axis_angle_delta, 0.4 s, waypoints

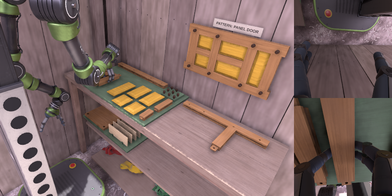R 507 116 889, 0 -2 -100, 1 -100 2, 38, tips 0 -27 145, 12 28 147, -12 28 146. L 110 221 618, -17 0 -98, -98 0 17, 126, tips 0 75 145, 12 -74 147, -12 -74 147. Base. Camera -247 -952 1574, 62 56 -54, 70 -72 5

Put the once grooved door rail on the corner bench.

right position: 1.6 -4.0 4.7; rotation: 0.03 0.00 1.00 14.7; gripper: 2.3; thumb: 0.0 1.1 -0.3; index: 0.0 -1.0 -0.2; middle: 0.0 -1.0 -0.2
left position: 0.0 0.0 0.0
base: 0.0 0.0 0.0
